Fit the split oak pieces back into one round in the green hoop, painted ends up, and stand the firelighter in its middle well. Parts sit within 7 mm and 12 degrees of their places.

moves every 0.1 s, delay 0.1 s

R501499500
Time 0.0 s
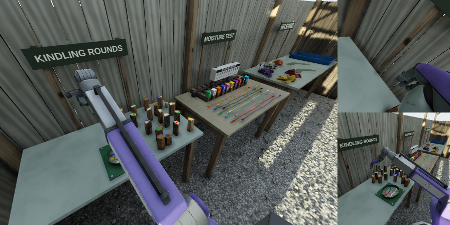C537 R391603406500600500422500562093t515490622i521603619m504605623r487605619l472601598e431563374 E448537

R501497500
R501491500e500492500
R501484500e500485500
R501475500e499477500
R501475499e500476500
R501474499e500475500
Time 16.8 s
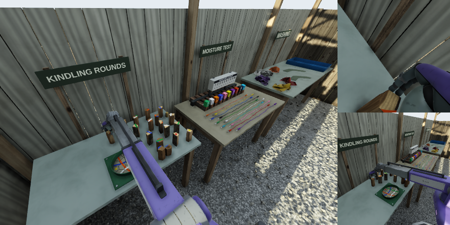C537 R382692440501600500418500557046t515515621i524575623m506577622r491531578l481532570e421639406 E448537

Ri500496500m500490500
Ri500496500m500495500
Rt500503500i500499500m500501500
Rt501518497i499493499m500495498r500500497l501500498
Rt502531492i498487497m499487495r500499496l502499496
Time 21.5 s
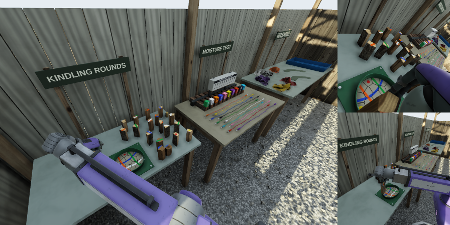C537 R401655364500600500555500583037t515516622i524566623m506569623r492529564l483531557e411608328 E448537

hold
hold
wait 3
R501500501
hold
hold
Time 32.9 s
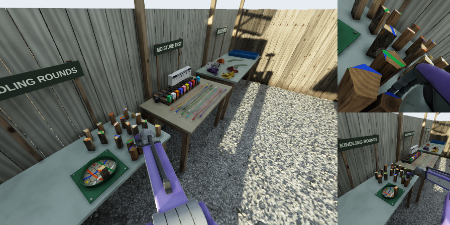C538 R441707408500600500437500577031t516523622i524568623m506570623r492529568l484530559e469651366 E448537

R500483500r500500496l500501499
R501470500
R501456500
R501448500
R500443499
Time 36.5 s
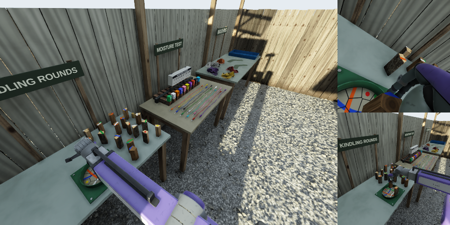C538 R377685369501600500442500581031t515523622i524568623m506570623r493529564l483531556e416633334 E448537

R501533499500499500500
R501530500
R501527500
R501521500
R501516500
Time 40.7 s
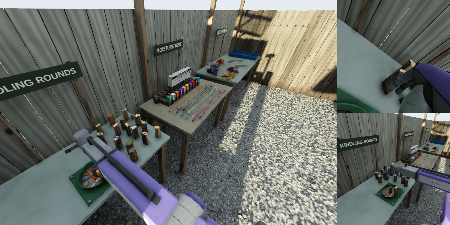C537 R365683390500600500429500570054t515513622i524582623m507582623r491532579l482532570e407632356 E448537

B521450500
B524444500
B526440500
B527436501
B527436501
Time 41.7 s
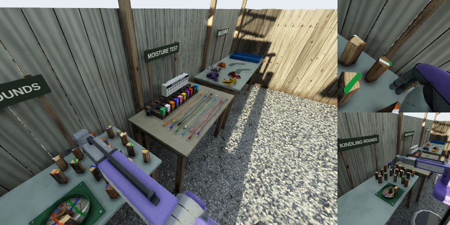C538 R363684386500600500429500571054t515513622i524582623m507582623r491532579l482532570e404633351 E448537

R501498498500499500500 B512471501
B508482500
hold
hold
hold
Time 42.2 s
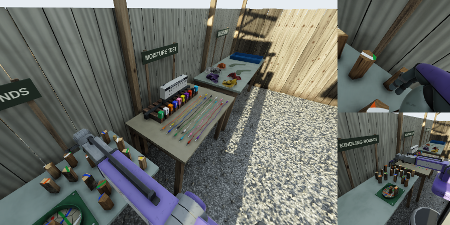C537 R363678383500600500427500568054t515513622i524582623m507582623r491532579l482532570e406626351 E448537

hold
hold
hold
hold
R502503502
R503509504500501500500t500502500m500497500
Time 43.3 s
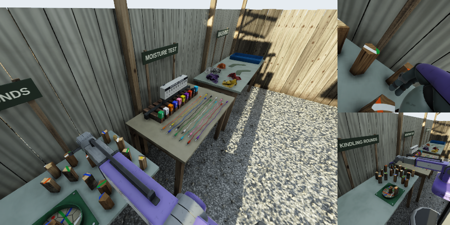C536 R364686385500600500427500569049t515515622i524579623m507580623r491532579l482532570e406633353 E448537

R501508500t500501500i500498500m500495500l500500501
Rt500503500i500494500m500493500
Rt500508500i500491500m500491500
R501499500t500510500i500490500m500494500
Rt500498500i500492500m500499500
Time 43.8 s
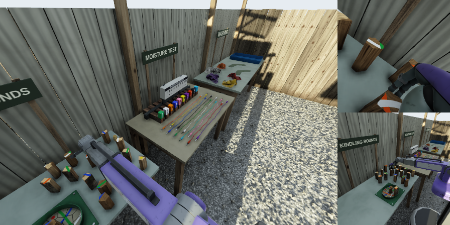C536 R364690385500600500427500569038t515520622i524574623m507571623r491532578l482532571e406637353 E448537

Rt500504499i500496499m500495498
Rt501519495i499491498m499488496r500499497l501500498
Rt503534488i498486496m499483493r500499496l502499496
Rt504539484i497482495m499480492r500499496
Rr500499496l502499496
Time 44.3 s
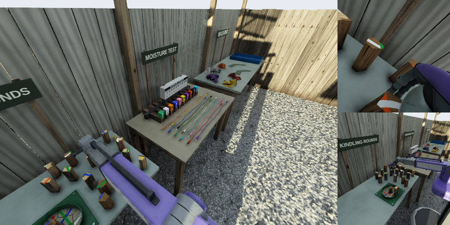C536 R364690385500600500427500569033t515521622i524568623m506569623r491531576l482532568e406637353 E448537

Ri498481495m499479492r500499496l502499496
Rr500499496l501499496
Rr500499496l501499496
Rr500499496
R501497500r500499496l501500498
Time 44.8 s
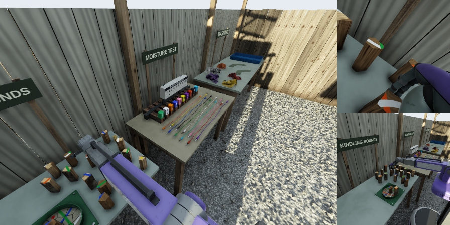C536 R364690385500600500427500569032t515522622i525568623m508570623r492530571l484530562e406637353 E448537

R501492500500501500500
R501481500500502500500m498478491r500499496l500501499
R501467500500503500500
R501453500500503501500r500500496l500501499
R501445500500504500500
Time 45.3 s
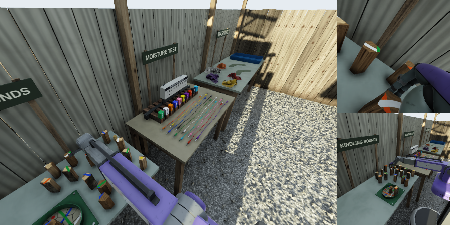C536 R364685385500600500429500570032t515522622i525568623m508570623r492528567l483530559e406632353 E448537

R501441499500505500500
R501441498500505500500t505537484r500500497l500501499
R501449489500505500500
R501461475500505500500
R500477459500505500500
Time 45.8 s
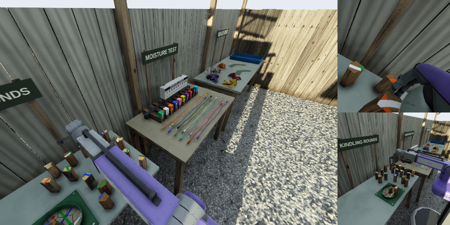C536 R364659384500600500434500575032t516522622i525568623m508570623r492529564l483531556e405611350 E448537

R499489447500504500500
R499496441500504500500
R499499438500504500500
R499500438500504500500
R499500438499504500500
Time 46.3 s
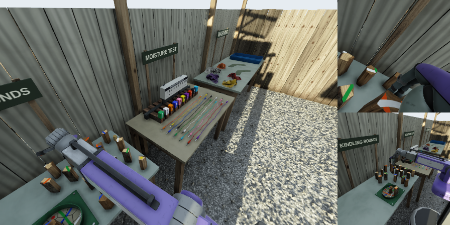C536 R363654360500600500440500580032t516522622i525568623m508570623r492528564l483531556e405606328 E448537

R499500438499504500500
R499500438499504500500
R499500438500504500500
R500499438499504500500
R500499439499504500500
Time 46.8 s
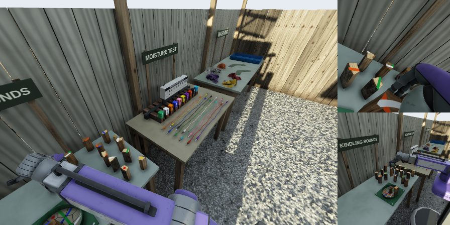C536 R363654331500600501446499584032t516522622i525568623m508570623r492528564l483531556e406607303 E448537

R499499439499504500500
R499500438499504499500
R499500438499504499500
R499500440499504500500
R499499442499504500500
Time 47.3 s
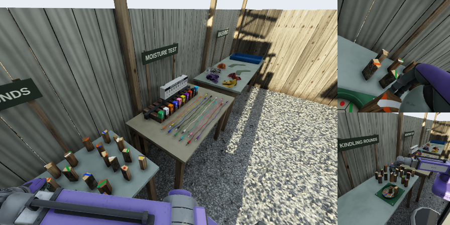C536 R363654302500600500452500588032t516522622i525568623m508570623r492528564l483531556e405607279 E448537

R499499452499503500500
R499499466
R500500481
hold
R501499498500500500500
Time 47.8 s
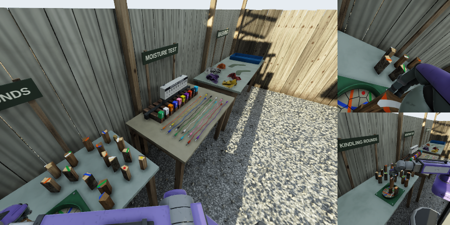C536 R362654282500600500456500590032t516522622i525568623m508570623r492528564l483531556e403607262 E448537

hold
Rt506537484
hold
R500501502499500499500
R499505503500500498500
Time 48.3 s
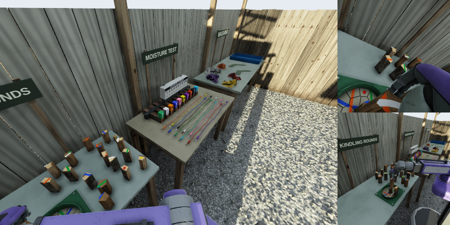C536 R362655281500600500456500590032t518522622i525569623m508569623r492528564l483531556e403607262 E448537

R500512502500500498500
R500519501t502538484m497480492
R501523500
R501526501
R502526501
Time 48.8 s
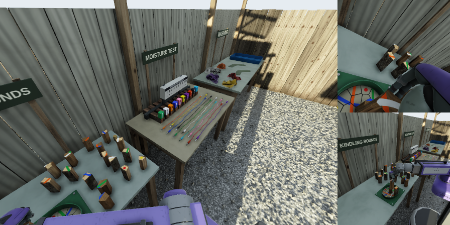C536 R362661282502600500456501590032t519522622i524569623m506569623r492528564l483531556e402613262 E448537

R502527502
R504526505t501538484m500481492
R506526508
R506526508
R505526506
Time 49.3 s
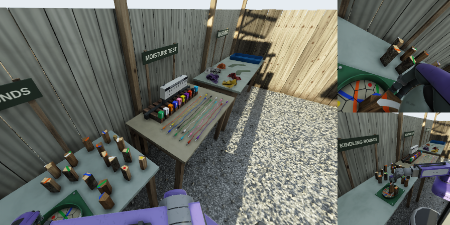C536 R363674283502600500456501590032t518522622i524569623m505569623r492528564l483531556e403623263 E448537

R503525504t501537484
R502523502
R501518501
R501514500
R501509500
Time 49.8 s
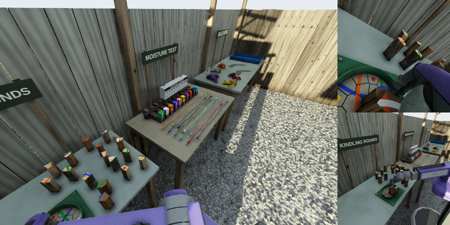C536 R364686285502600500456501590032t517522622i524569623m505569623r492528564l483531556e404633265 E448537

R501505500
hold
hold
Rt500529490i498485497m500485495
Rt500510497i499495499m500495498
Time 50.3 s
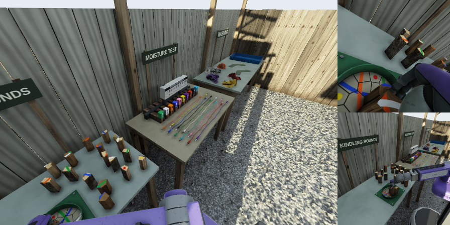C536 R364689285502600500456501590032t517522622i524569623m505569623r492528564l483531556e404635264 E448537

R501498501t500499500i500501500m500500499r500500501
Rm499500500r500500501
Rt501500500i500501500m500501500r500500499
Rt500501500i500501500m500501500r500500499
Rt500499500i500503500m500503500r499500500
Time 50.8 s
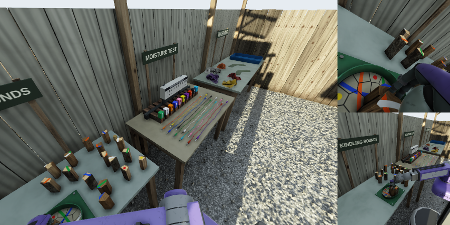C536 R364689285502600500456501590037t516519622i524570623m505571624r492528565l483531556e404635264 E448537

Rt499496500i500506500m500506500r500500503l500499504
Rt499494500i500508500m500508500r500501506l500500508
Rt499497500l500500506
Rm501503499r499503506l500501508
Rr499502505l500501505
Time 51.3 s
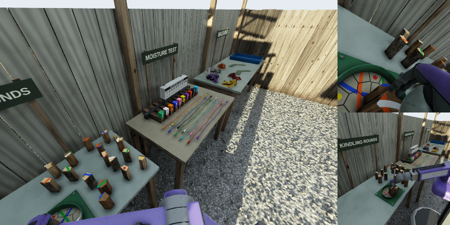C536 R364689285502600500456501590050t516514622i524579623m505580624r492529571l482531563e404635264 E448537

Rr499502504l500502504 E508503
Rr500500502l500501502 E532510
Rr500500502l500501502 E566521
Rt500501500 E598531
Rr500500501 E618538
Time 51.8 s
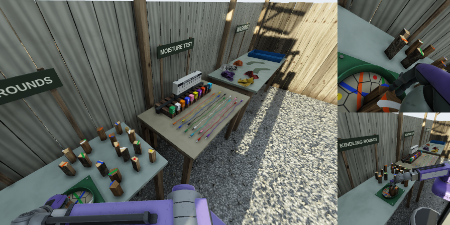C539 R372691302502600500467501594050t515514622i524579623m506580623r491531577l482533568e409637277 E457540

Rr500500501l500500501 E619538
E600532
Rl500500501 E565521
Rl500500502
Rl500500501
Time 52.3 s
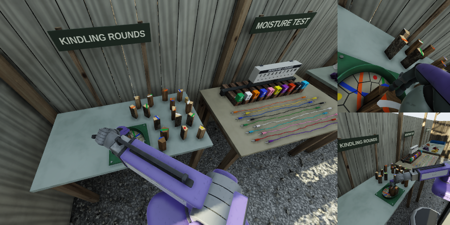C549 R425684360502600499520501598049t516515622i524579623m506580623r491531578l482533569e444630320 E486550

hold
Rl501500501
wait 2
R501492500
R501483500t499499500i500501500m500501500
R502473501
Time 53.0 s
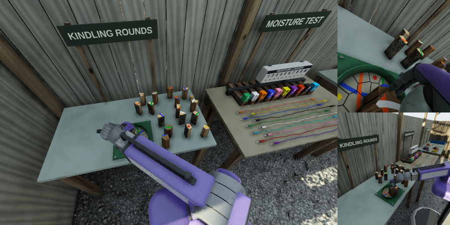C550 R436687360502600499523501597049t515515622i524579623m506580623r491532579l482532571e454634319 E488550

R505470503500502500500
R515477510500507500500
R526488518500512500500
R537497526500517500500
R543500530500520500500
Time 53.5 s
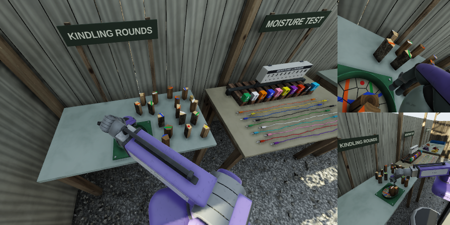C550 R442678364501600498533501594051t515515622i524580623m506581623r491532579l482532571e456626322 E488550

R546500532500522500500
R546500532501522500500
R547500533501522500500
R547501533501522499500
R547501533501522499500
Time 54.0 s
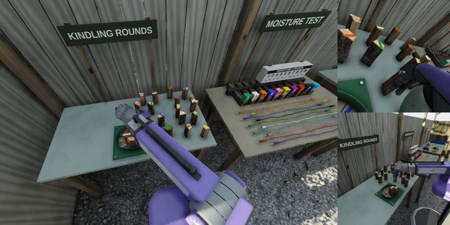C550 R463678379500600498563501578051t515514622i524580623m506581623r491532579l482532571e465626336 E488550

R546500533501522499500
R546500532500522500500
R547500533500522500500
R547500532500522499500
R546500532501522499500
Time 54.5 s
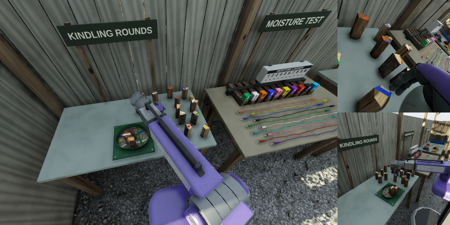C550 R484678395499600498586501551051t515514622i524580623m506581623r491532579l482532571e475626356 E488550

R547500533501522499500
R547500533501522499500
R546500532501522499500
R546500532501522500500
R544500531500521500500
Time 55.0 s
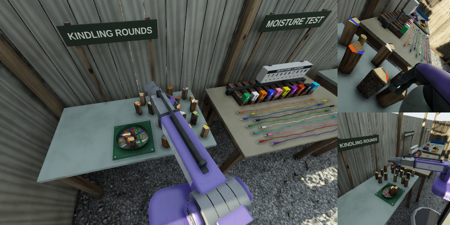C550 R505679411500600499599500517051t515514622i524580623m506581623r491532579l482532571e487627377 E488550

R542500529500519499500
R532500522500515499500
R521500513501510499500
R510499506
hold
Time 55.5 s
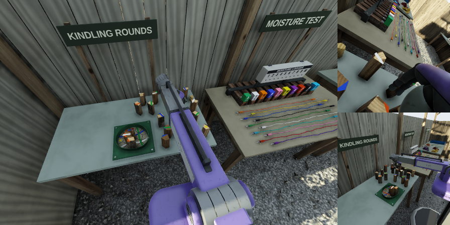C550 R520679421500600500600500492051t515514622i524580623m506581623r491532579l482532571e499627396 E488550

hold
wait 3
R500505498500501500500t500503500i500498500m500497500
R500511498500503500500t501505499i499499500m500498500r500500499
R500519498t501517497i499493500m500492499r500499496l501500498
R500523499t500501500i500499500m500498500r500500499l500500501
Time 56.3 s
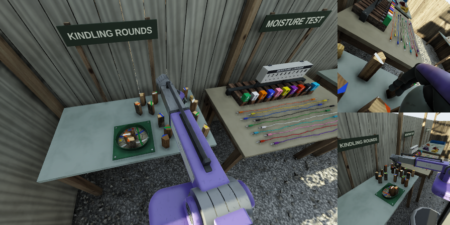C550 R520681422500600500600500490047t515517622i524579623m506579623r491532579l482532571e499629397 E488550

R501521499t500500501i500497500m500496501l500500501
R501515499t499500501i500496500m500495501
R501508499t500507500i500492500m500491500
Rt500498500i500493500m500494500
Rt500502499i500496499m500498499
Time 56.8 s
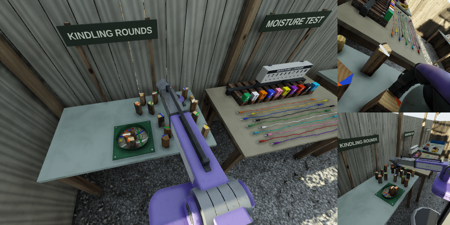C550 R520690421500600500599499489033t515523622i523572623m506571623r491532578l482532570e499636397 E488550

Rt502519494i499491498m500493497r500499497l501500498
Rt504534488i498486497m499487495r500499496l502499496
Rt505538483i498481495m499483493r500499496
Rt505536484i498480495r500499496l502499496
Ri498478494m500482492r500499496l501499496
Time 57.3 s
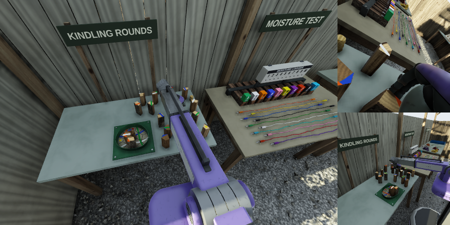C550 R520690421500600500599500489030t515525621i523571623m506569623r492531575l483531567e499637397 E488550

Rr500499496l501499496
Rr500499496l501500496
Rr500499496l501500497
Ri497479495r500499496l501500497
Rr500499496
R501496500
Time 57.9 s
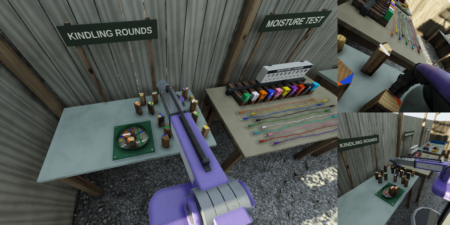C550 R520690421500600500599500489029t515525622i524570623m507569623r492529569l484530560e499637397 E488550

R501492500m498482493r500500496l500501499
R501481500
R501467499
R501453499
R501444499
